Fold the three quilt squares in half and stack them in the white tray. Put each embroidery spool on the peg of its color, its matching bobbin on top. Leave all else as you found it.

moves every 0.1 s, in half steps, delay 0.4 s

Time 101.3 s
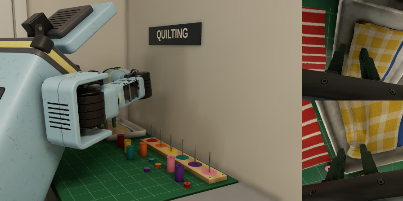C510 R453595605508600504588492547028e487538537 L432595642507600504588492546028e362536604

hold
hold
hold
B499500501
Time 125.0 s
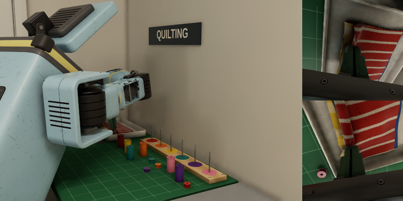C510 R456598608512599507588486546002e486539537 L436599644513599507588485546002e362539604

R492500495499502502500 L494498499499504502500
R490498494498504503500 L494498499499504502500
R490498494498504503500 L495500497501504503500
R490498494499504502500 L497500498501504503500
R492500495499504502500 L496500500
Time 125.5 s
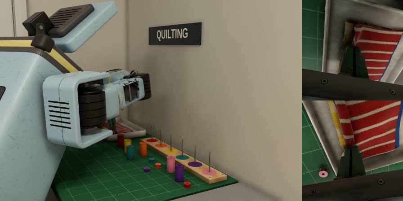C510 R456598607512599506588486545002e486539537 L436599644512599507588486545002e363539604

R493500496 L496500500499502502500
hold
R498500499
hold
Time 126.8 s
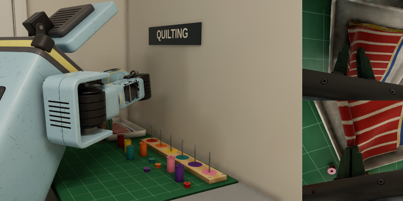C510 R452597605510599505590489542002e486539537 L434598643509599505590490542016e362538604

L498498499
hold
hold
hold
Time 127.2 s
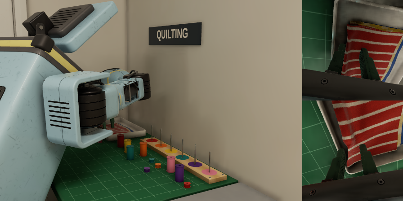C510 R451597605509599505590490541028e486539537 L433597643509599505590490542028e361538604

R500492500500498500500 L500490500
R500482500 L500476500500498500500
R500470500500496500500 L498462499499496502500
R501464498499494502500 L498456499499494502500
R503462495499494502500 L504450498499494502500
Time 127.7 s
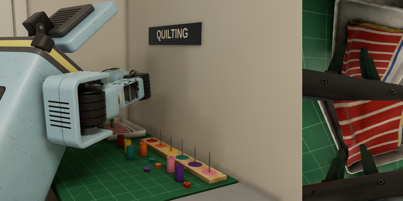C510 R451597605509599505590490541028e486539537 L433597642509599505590490542028e360538604

R507464493497496501505 L505448496499496502500
R512468489498498499500 L510448492501498498500e505470496
R517470484501500498504e522476488 L514448492503498495500e501468494
R519472481502500497500 L515450491503500495500
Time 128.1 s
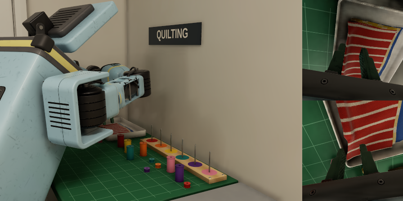C510 R451590604508600505589491545028e486536537 L433589642508600505589490545028e361534604

R522474480502500497504 L516450489503500495500
R521476482 L516452489500500496500
R521476482501500498500 L518452490500500496500
R518478483 L515456491502500497500
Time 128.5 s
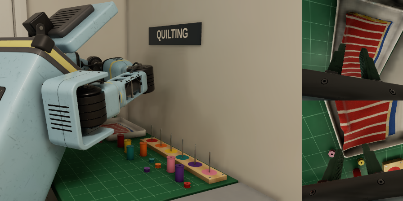C510 R453583602509600505588490546036e489532535 L435579641510599505588489546028e362528603

R516482486499500497505 L512462491502500497500
R512486489499500497500 L509472494
R507490493501500498500 L507482497501500498500
L504490498
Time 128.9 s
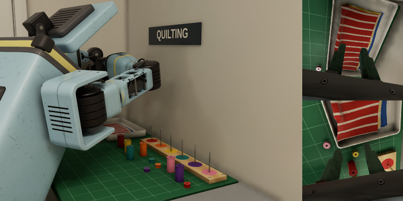C510 R458577597511599506588487546040e494529532 L439567639514599507588485546028e363523601

R503498499
hold
hold
hold
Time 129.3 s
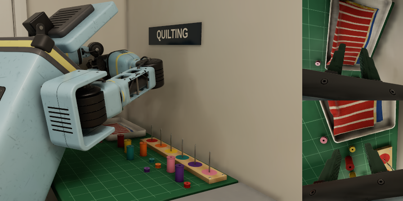C510 R460574595512599507588486546045e497527530 L440561637515599508587483546028e364520600

B499500500
hold
L500500500 B497500501
B496500502
B495500503
B495500503
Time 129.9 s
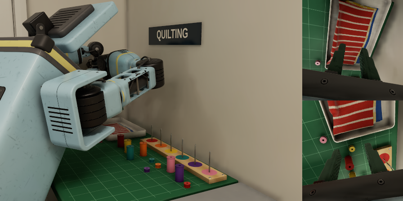C510 R461574595512599507588486546045e497527529 L440561637515599508587483546028e364520600

B494500503
B493500503
B492500504
B491501504
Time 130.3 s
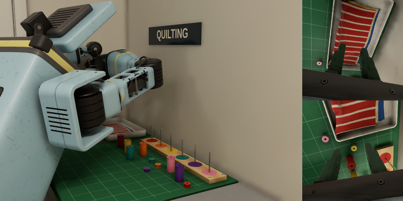C510 R459574594512599507587486547045e496527529 L438561636515599508587483546028e363520599

B491501504
B491500505
B490500505
B489500505
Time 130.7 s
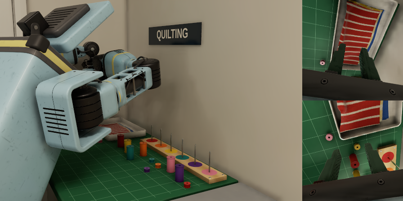C510 R456574592512599507587486548045e494527527 L435561634515599508586483547028e360520596

B489500505
B489500505
B490500505
B490500505
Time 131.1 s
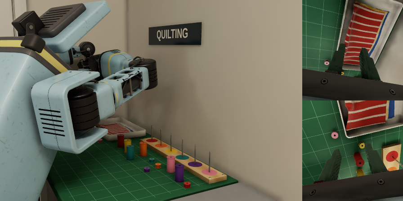C510 R453574590512599507586486549045e491527525 L431561631515599509586483548028e356520592

B490501505
B490501505
B490500505
B491500505
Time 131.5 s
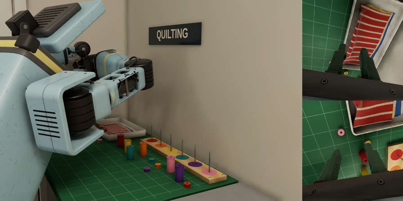C510 R448574586512599507586486550045e488527522 L426561628515598509585483550028e352520587

B491500504
B492500503
B493500503
B494500503
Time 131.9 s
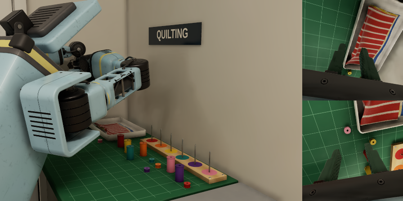C510 R444574584512599507585486551045e485527520 L421561625515598509584483551028e348520583

B494500503
B495500503
B496500502
B498500501
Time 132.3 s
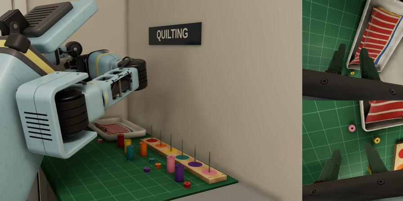C510 R441574581512599508584486552045e483527518 L418561621515598509584483552028e345520579

B499500501
hold
hold
hold
